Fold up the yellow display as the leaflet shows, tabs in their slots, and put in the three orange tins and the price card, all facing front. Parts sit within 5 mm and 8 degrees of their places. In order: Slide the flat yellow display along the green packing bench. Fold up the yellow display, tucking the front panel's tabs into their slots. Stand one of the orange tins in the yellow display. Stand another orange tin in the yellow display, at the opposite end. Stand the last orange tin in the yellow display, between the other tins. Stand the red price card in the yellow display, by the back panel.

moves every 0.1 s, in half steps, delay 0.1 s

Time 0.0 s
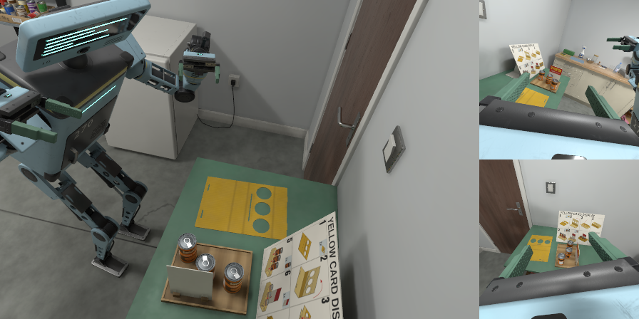C545 R418611375595529494502474404110e322638331 L476637476508506401400495492110e451703558

hold
B501502500
B503506499
B505511498
B508517497
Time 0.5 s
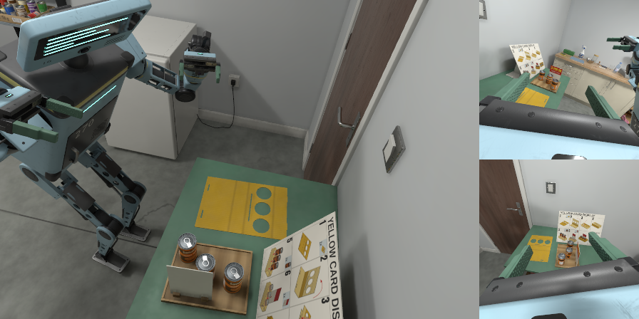C545 R419611375595529494502474403110e323638332 L477637476507507400400495492110e452703559

B510522496
B512527495
B514530494
B515533493
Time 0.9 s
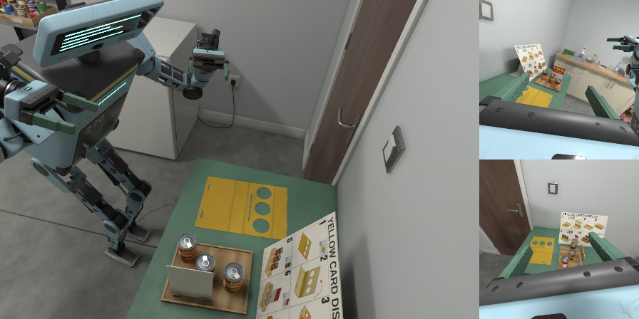C545 R426611383595529492500474403110e328638340 L485637483506507400400495493110e460703565

B516535493
B517536493
B517535494
B516534494
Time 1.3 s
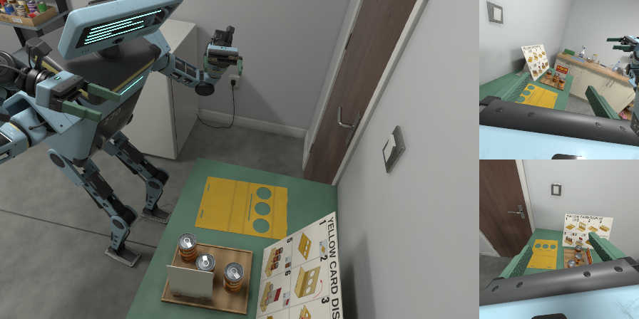C545 R436610393595529490498474404110e337638352 L497637492504506400400494496110e473703575

B515533494
B514530494
B512526495
B510522496
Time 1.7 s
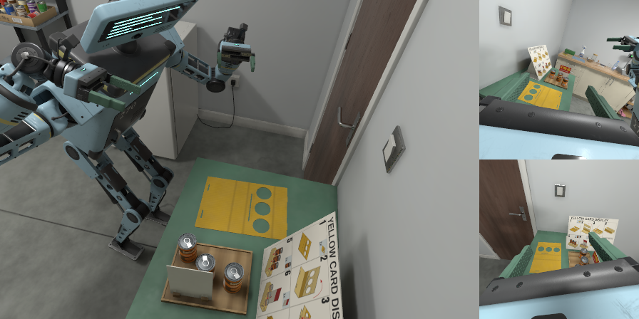C545 R445610403595529489497474404110e346638364 L508637501502506400400494497110e486703584

B508517497
B505511498
B502506499
hold
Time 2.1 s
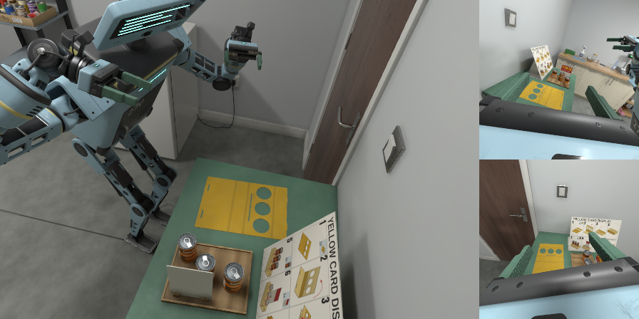C545 R450610408595529488496474404110e351638370 L514638505501506400400494498110e493703589

hold
hold
hold
hold
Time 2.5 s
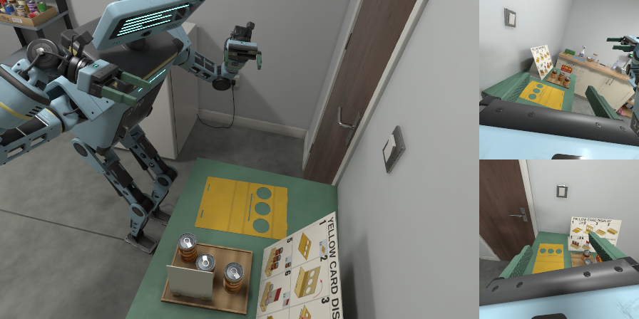C545 R449611407595529488496474404110e351638370 L513637505501506400400495498110e493703589

hold
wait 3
R503500497503500500500
R504500493504500499500
R506502492506502497500
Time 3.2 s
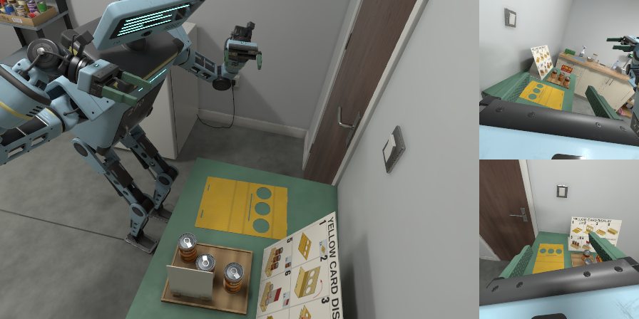C545 R450610407595529488496474403110e351638370 L513637505501506400400494498110e493703589

R509502489509502497500
R513502488510502499500
R513504485513502499500
R515506483514502498500
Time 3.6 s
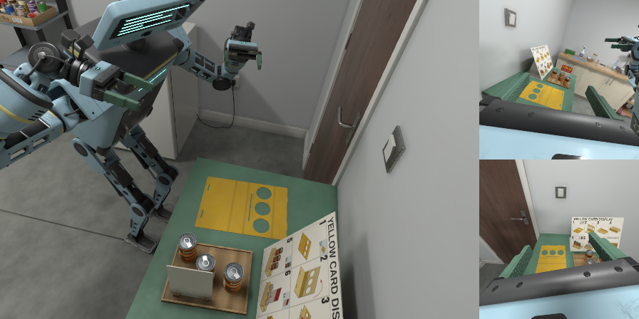C545 R452611405595529489494480402110e353640369 L513637505501506400400494498110e493703589

R519506479516502496500
R523508478517502498500
R526510478518502496500
R527512477518502496500
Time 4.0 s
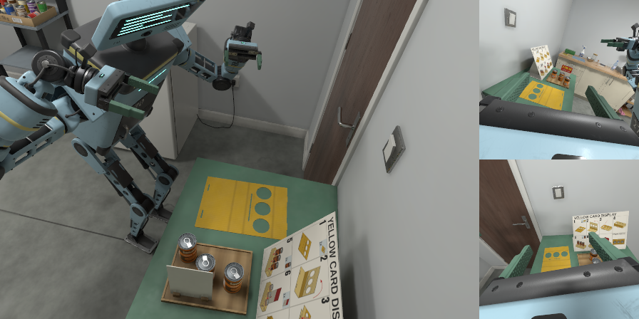C545 R456612401596528491493492401110e355643368 L513637505502506400400494498110e493703589

R530514477520502498500e521522491 Le500500500
R534516478523502498500e526524489
R543520478526502498500e531526487
R546526478524502499500e530524488
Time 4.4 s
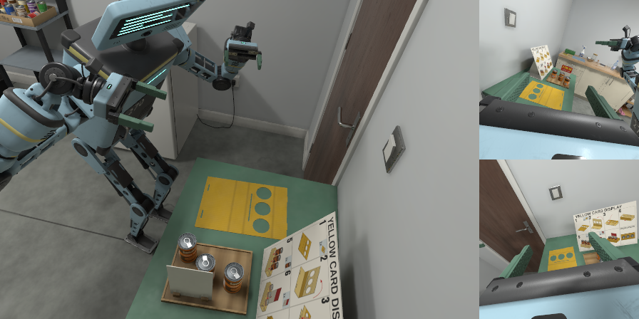C545 R462615396596527494491507401110e359648366 L513637505501506400400495498110e493703589

R546530481524502499500e531524492
R550532486524502499500e536526491
R553532489523502501500e537518492
R557538493521500502500e538516494
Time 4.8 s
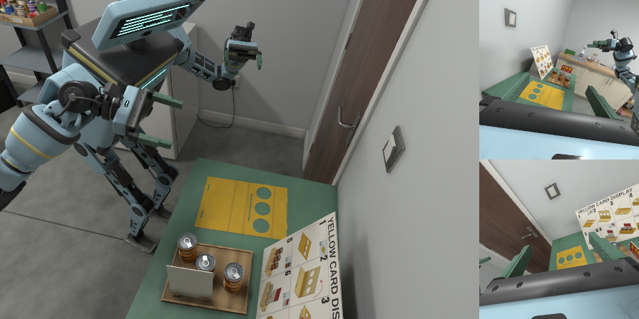C545 R472621393596527498490525404110e366653364 L513637505502506400400495498110e493703589

R559540499521500502500e541518494
R561544503520500503500e545516495
R563546509518500505500e545514495
R565552513518500505500e544512497
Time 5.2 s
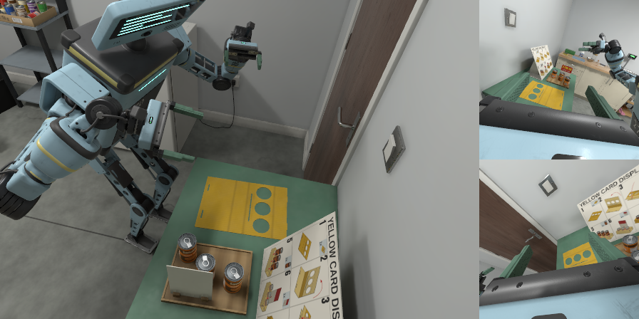C545 R485630392596529502490540409110e375657363 L513637505502507400400495498110e493703589

R566554520515500505500e548510498
R566556526514498506500e554504501
R563556531511498509500e554502501
R560560534508498509500e552500503
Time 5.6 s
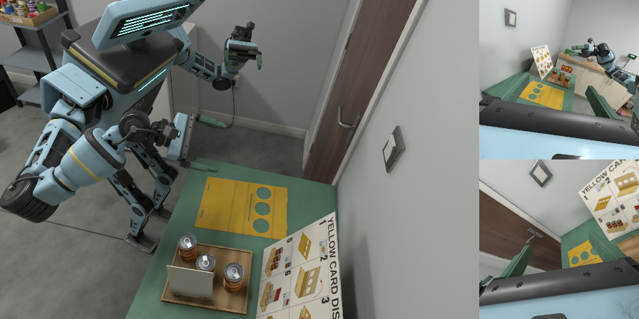C545 R500641397594533507489550414110e386659363 L513637505502506400400495498110e493703589

R558562538507498507500e551498504
R556562541504498507500e549494505
R553564544501496510500e551490507
R548566545501496510500e549488508
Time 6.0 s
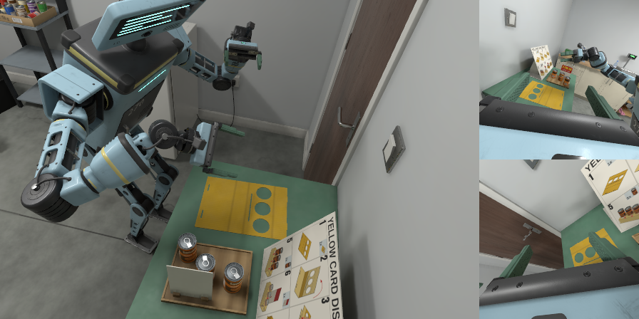C545 R512655405592538510487554417110e398659364 L513637505502507400400494498110e494703589

R544568541498498510500e548486510
R539568538494498508500e546482511
R534566536493496507500e546478514
R530566532491496508500e544478514
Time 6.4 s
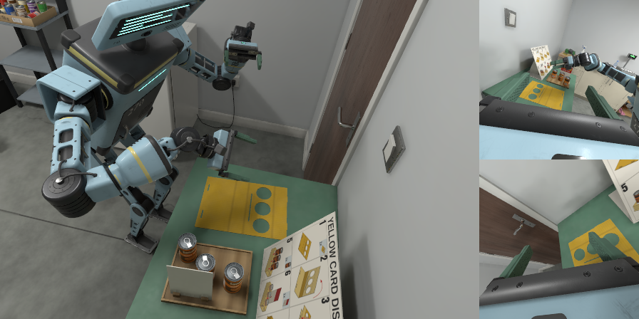C545 R522669414589545512486552416110e409655366 L513637505502506400400494498110e493703589

R526562528490496510500e542476515
R521562522488496508500e541474517
R518560516487496507500e534470515
R514560509486498508500e536472518
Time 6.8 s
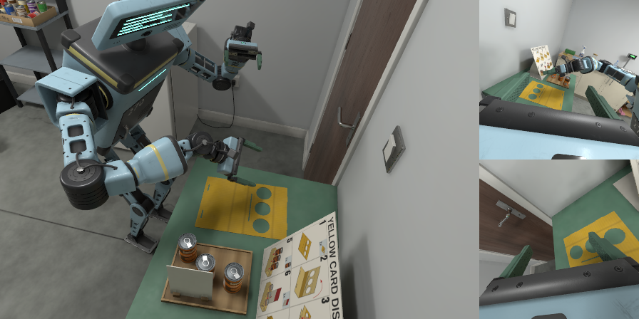C545 R528683420585551511485544412110e418650369 L513637505502506400400495498110e493703589

R513552502484498507500e534472518
R509552497484498507500e526470516
R507542490484498504500e524470516
R506540486484498504500e521468516
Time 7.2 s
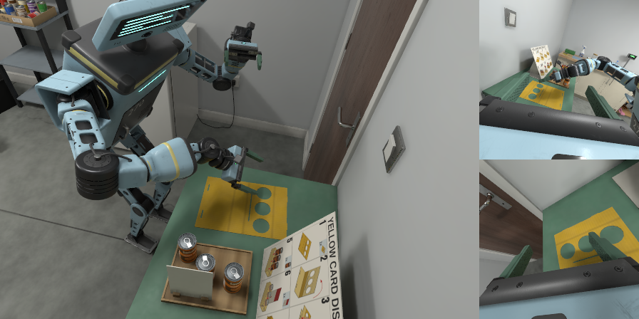C545 R530695421582556507485533407110e425644373 L513637505501507400400494498110e493703589

R502544482483498505500e521474516 Le501502499
R503528477484498504500e517470515
R499534476486498505500e518478513
R504518472486498502500e515474516
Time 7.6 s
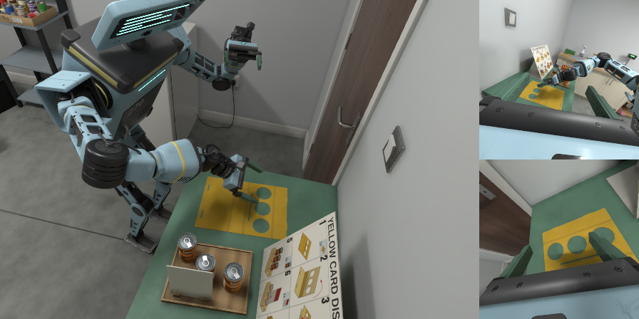C545 R531705417580559501486521403110e429639376 L514638505501507400400494498110e493703589

R499522473484500504500e514478514
R501516472486500502500e510474513
R499512473489500503500e510478513
R498510474489500503500e510480513
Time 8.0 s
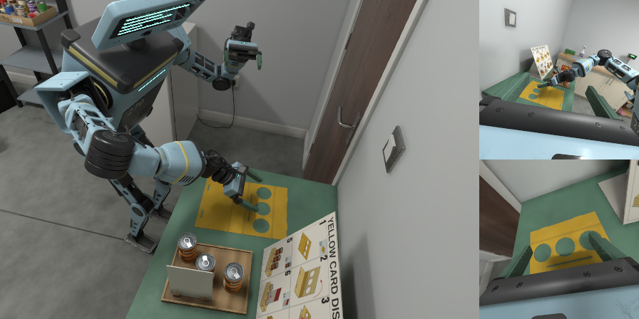C545 R531709411579561496487510401110e432633379 L513637505502506400400494498110e493703589

R498510477491500503500e507484510
R500504480493500501500e505486509
R500504483493500501500e504488507
R499504487494500503500
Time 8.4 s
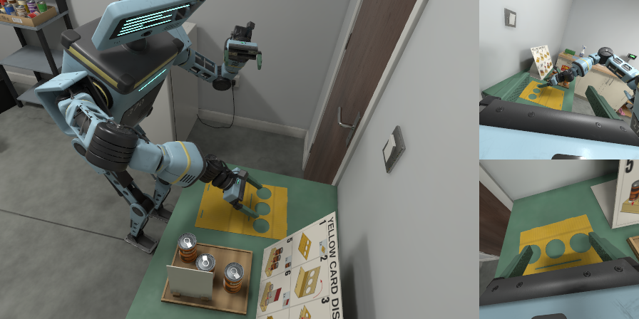C545 R531710406579561491487503401110e434630381 L513637505501506400400495498110e493703589

R499502490496500501500
hold
hold
hold
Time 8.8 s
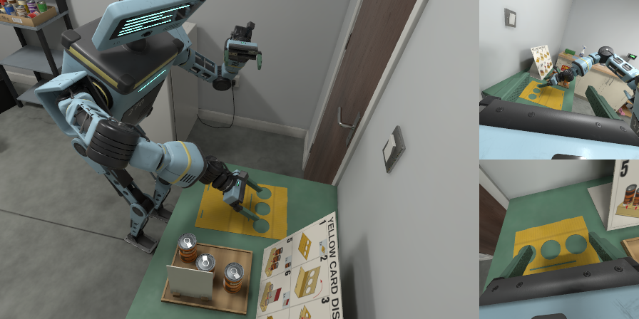C545 R531711404578562490487500401110e434629382 L513637505501506400400494498110e494703589

R500500500500500500475 L506508497504498513496
R500500500500500500460 L511514495508498526492
R500500497500500500460e496512493 L513518493509498533500
R500502497500500500460e492516488 L513518493509500533496
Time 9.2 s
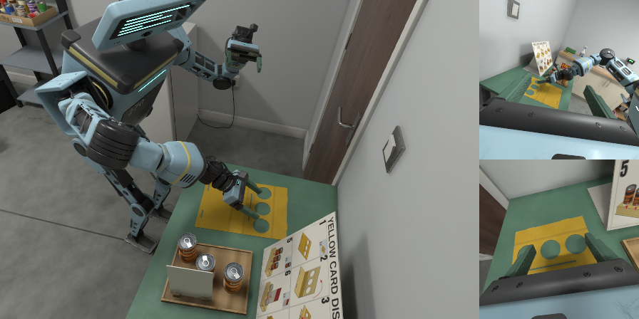C545 R531711404578562490487500401089e434629382 L515639504501510401402482497102e494702589

R499502499500500500460e495514491 L513518493509500533500
R500500500500500500469e493508493 L512518492509500533496
L513518493509502533500
R500500500 L511518495508502531496
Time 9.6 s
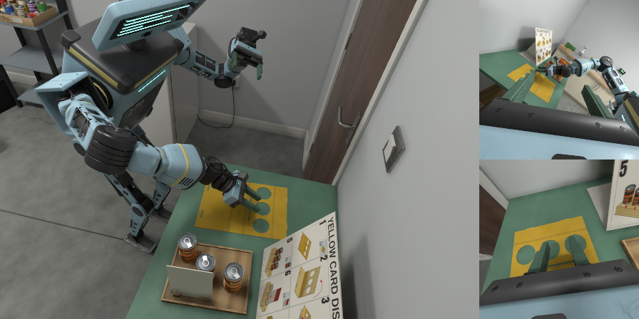C545 R531711403578562489487500401036e433631380 L518643502498517401409459495094e495700590

L510518493508502531500
L510518493506504533497
L510516493506506533500
L509514495505504528500
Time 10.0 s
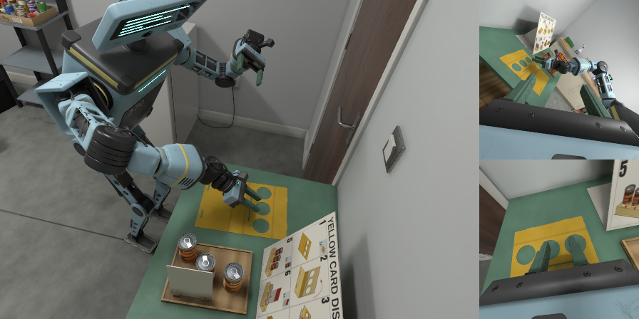C545 R531711403578561489487500401036e432632380 L520647501490521403422438495087e497699589

L504510496502502517500
hold
L500500500
hold
R503504500 L501500499501500501496
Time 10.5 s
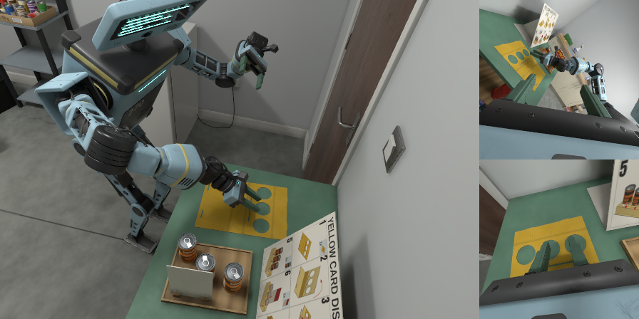C545 R531711403578561489487500401036e432632380 L521649500486521403429430495087e497699589

R513524499500498500500e506534494 L504508496502504514500
R523548498501496501497e509566492 L509516495502506528500
R526562495e511578495 L512520492503506535496
R523560498500498500496e511570500 L512518492502506537500
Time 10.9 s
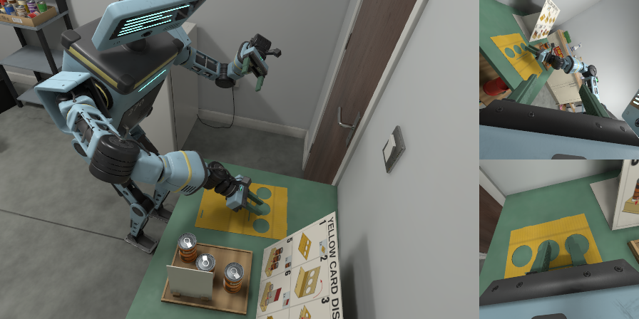C545 R534718403578562491488500401033e434638379 L522651499480520404439421496079e498699588

R516546499 L510516493502506537496
R507534499499500499496 L510520493502506537500
R501514499 L510518490499506537497
R500506500500500500496 L510518490499506537500
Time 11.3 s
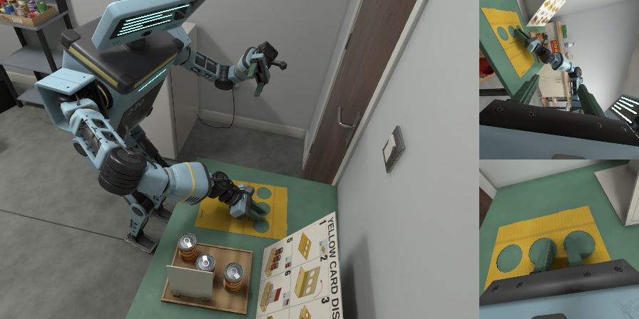C545 R537726403578561491489500401025e436650380 L524655498471514406463407497072e497700585

L512516492499506537497
R499506499501500501496 L510516493498504532500
L507510496500502520500
R499506499501500501496 L503504497
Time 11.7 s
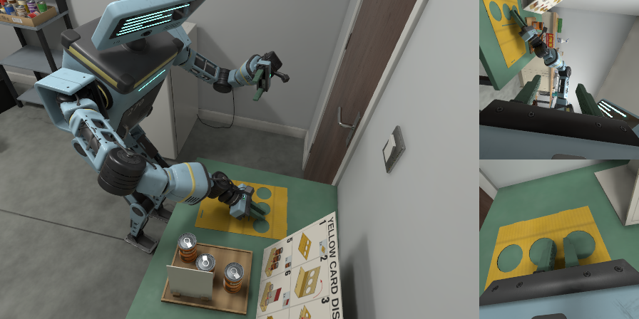C545 R537726403579561492489500401018e436650380 L526658496464505407488401500069e496703583

hold
R500506503500500503496
hold
hold
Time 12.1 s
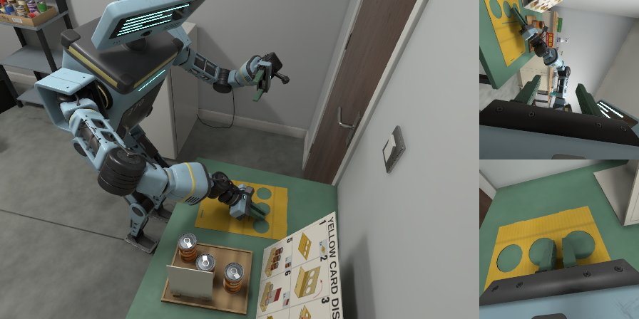C545 R537726403578562491489500401013e436650380 L526658496464505407488401499069e496703582

R501504513 L506506497498502516496e496510487
R502502526500502500500 L510514493498504530500
R505502543 L514518492498504538500
R506502558501504501500 L514518492498502538496
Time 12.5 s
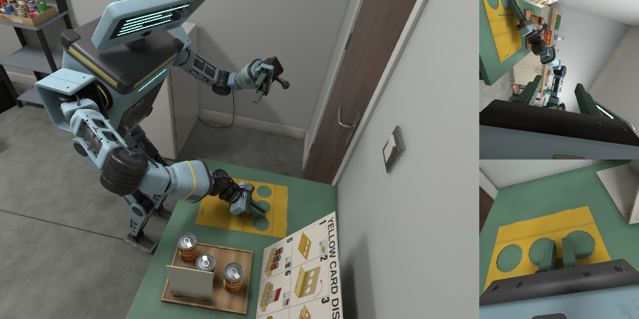C545 R538726406578561490488500401013e437650381 L528660495462499408503400500065e495705580

R507502565501506501500 L514518492498502538500
R508502567500506500500 L514518492498502538496
R508502564500504500500 L513518490498500538500
R507502562501504501500 L512520492498500538496
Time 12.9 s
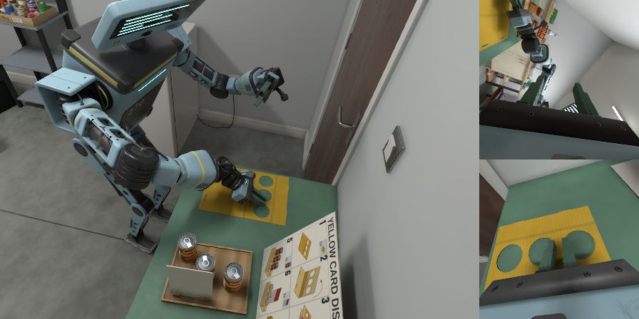C545 R539726420578561487484500401013e443651386 L531664493463486408531405502057e493708578

R506502561501504501500 L513520493498500535500
R507502557500506500515 L514518492498500535497
R505502534 L516520490498500538500
L516520490499500540497
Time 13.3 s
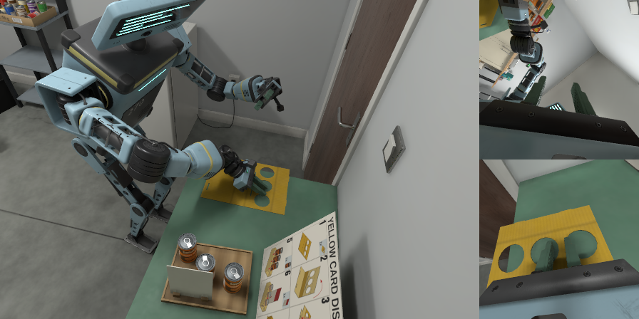C545 R541726432577562485480500402028e449653393 L534668492468475409556417503050e490711577

L514520492500500538500e482518490
L514520492499500537500e482518490
L516520493499498537500
R499498501 L514522492500498538496
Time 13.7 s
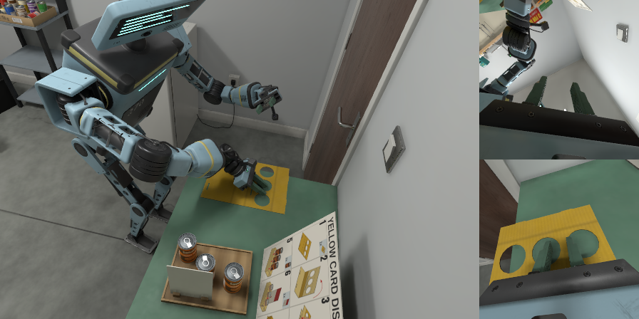C545 R541726432577561484480500402028e450653394 L537672490476466409578437503047e486715575

R490478501500494500500e493478490 L514520492499500537500
R482456498500490500496e481460477 L514522492499500537496
R470458492501480499500e463460461 L514522492500500538500
R464476488501468499496e449472449 L514522492502500537500
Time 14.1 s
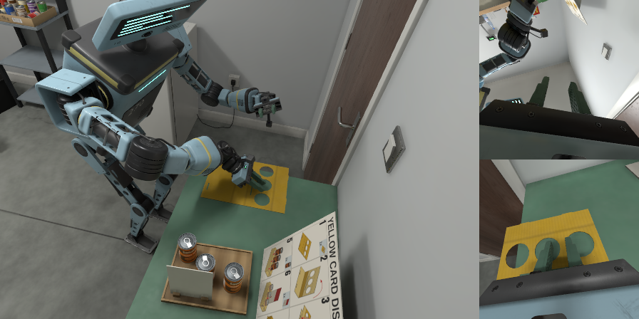C545 R538720433578561489486500401024e448649392 L541677488487461409592461503039e483718575

R459494486501462499500 L516524490502498537500
R458500488500462497496 L516524490503498538496
R458498488500464497500 L514522492503500538500
R458498488501464499497 L516524493502500537497
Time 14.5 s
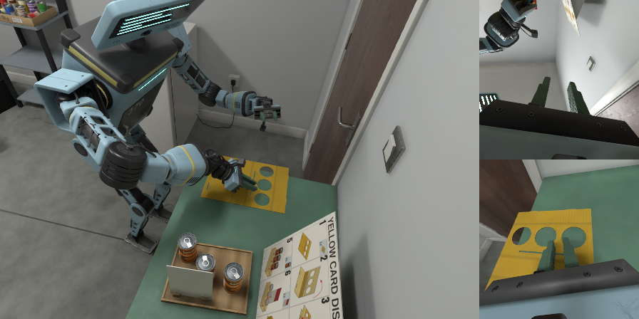C545 R529719430579560511513501401017e437645381 L544682486498460408599489503035e480719576

R458500488501462499500 L516524493502500537500
R459500489500464497500 L513524493502500534500
R475500494499478499500 L507516496501500521500
L503506497
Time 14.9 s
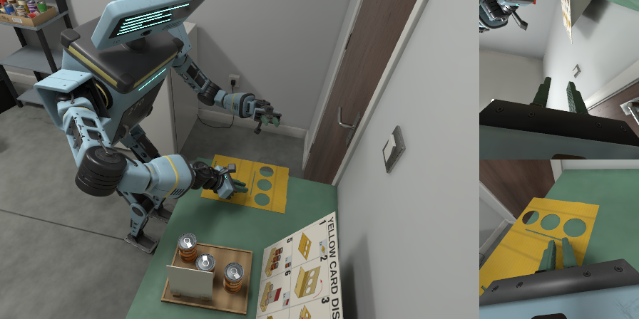C545 R520718427574559531538501407014e426643374 L547687485508462408599515503032e479719577

hold
L500500500500500500500
R496500498501498501497 L500502500500500503500
R480500494501486499500 L506510497501502516500
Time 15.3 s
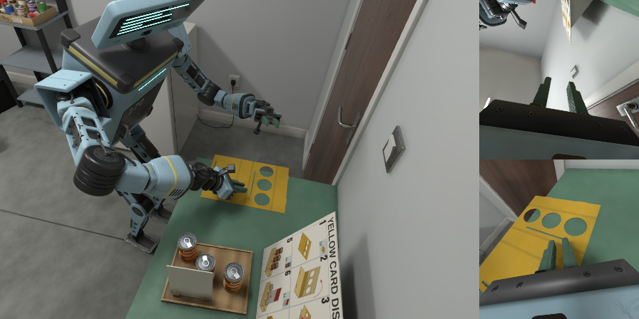C545 R519718427574560532539501408012e425643373 L547687484509462408599516502032e478719577

R463500491500472497500 L511520495504502530500e501502507
R455500488500464497500 L514524492505502537500
R455498488501462499497 L513526490503502538500
R455498488501462499500 L513524493502502537500
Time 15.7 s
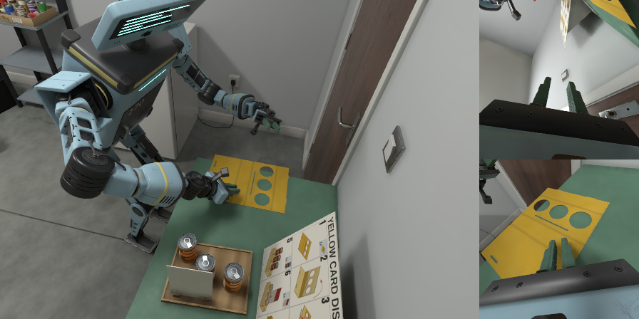C545 R511718425566558547558501418005e420642371 L550691483515467407593538501032e479719579

R454502489501462499497 L513528493503502538500
R452500488500462497500 L513528493503502538500
R455500488499466499500 L513528490505502537500
R472500494500480500500e486506494 L512526492505504537500
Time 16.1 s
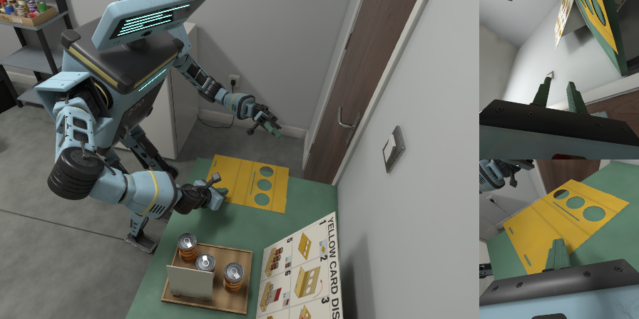C545 R501718422551557564578500437000e414640368 L552697481521474406578562500032e480717582

R492500497 L513526493502504537500
L513528493502504537500
L512526492503504538500
L510528493505506537500
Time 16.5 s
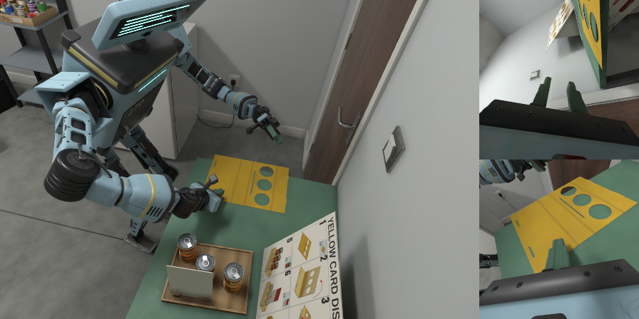C545 R499718422547557567581500442000e412641368 L555703479524483404558582500032e484714584

R500500500500498500500 L510528493503506535500
L510526493502506537500
R500502500500500500500 L510526493502506537500
L509526492502506537500
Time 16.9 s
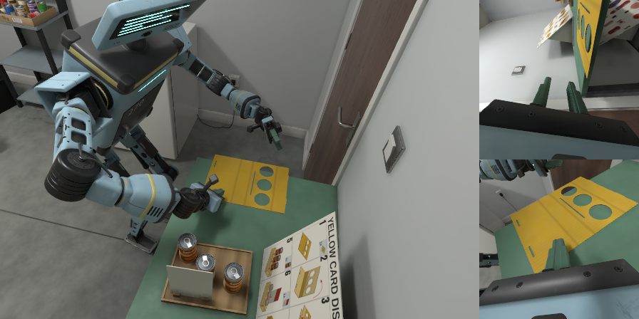C545 R499718422547557567582500443000e413641368 L557708478523491403533594499032e489709585

R500500500 L509528492502506537500e527470499
L510526493502506537500e533464499
L511522495503506533500e528468498
L504516496502504520500e516482496
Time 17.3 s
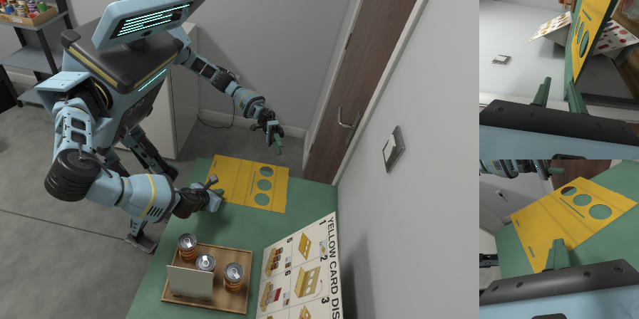C545 R499718422547557567582500442000e413641368 L559714476519498402506600499032e495703585

hold
hold
hold
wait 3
R497514503500498500500 L502520484500498500500e503504483
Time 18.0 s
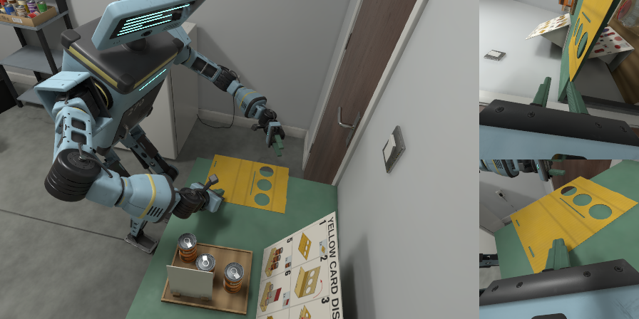C545 R499718422547557567582500442000e413641368 L560715475518500402500600500032e497701584

R496530504500496500500e500530497 L504538469e508506465
R497536503e499536496 L505544456500498503500e508510451
R499530501500498500500e501530499 L508538454
R499522501e499522499 L507524452500498500500
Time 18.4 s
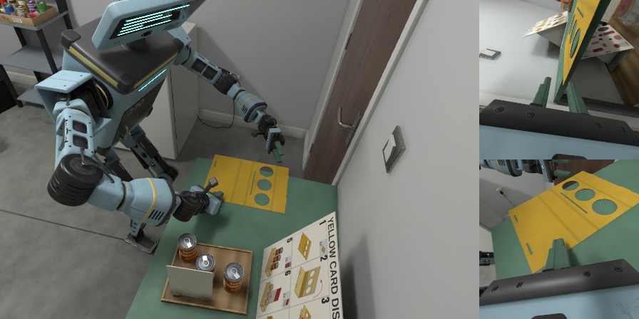C545 R498723422546557568583500444000e413646367 L561722470519500402500600500032e498702578

R499518501e496518498 L508510454
Re500510500 L510502458
L509500461
L505502476
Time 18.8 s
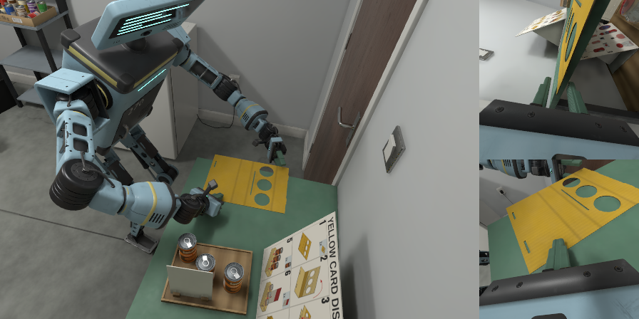C545 R498726423546556569583500445000e413650367 L562724460520500402500600500032e499703566

L503500492
hold
L501500499500500500468
hold
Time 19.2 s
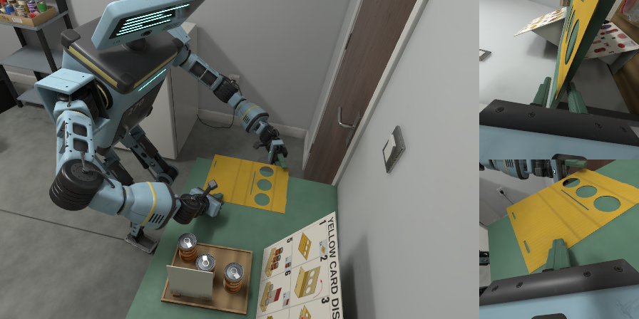C545 R498726423546556569583500445000e413650367 L563725457520500402500600500032e499703563

hold
hold
hold
hold
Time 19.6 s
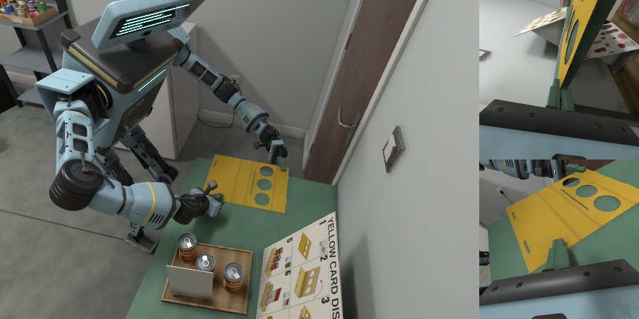C545 R498726423546556569583500444000e413650367 L563724456520500402500600500001e499703563

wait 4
L503502500
hold
hold
L500484500499500484500
R499510499 L500466500496500470500
L497456500495500463500
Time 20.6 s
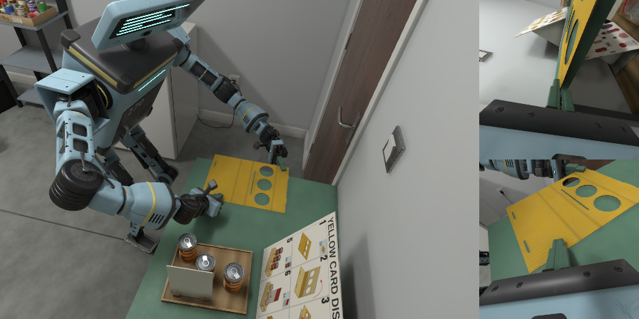C545 R498726423546556569583500444000e412650367 L563723457520498402504600499001e499704563

L494456500494500462500
L492456500494502462500
L489456500492502463500
L486458502492500463500
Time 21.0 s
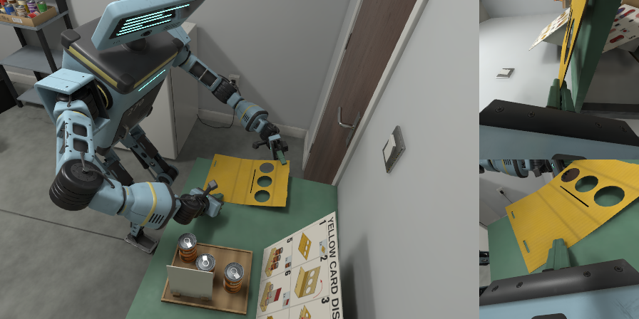C545 R498726423546556569583500444000e413650367 L562714457518488402531595494001e497705564

L483458502492500463500
L480458502494502462500
R497510500 L477460502494502462500
L476464504492502463500
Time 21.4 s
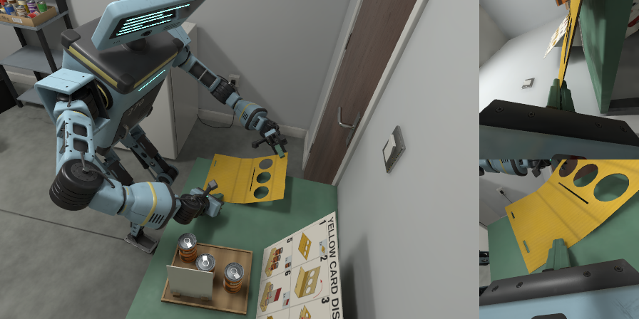C545 R498726423546556569583500444000e413650367 L558704458514479403557582490001e496707565

L473464504492502463500
L470464504492502463500
L469466502494502464500
L466470502495502463500
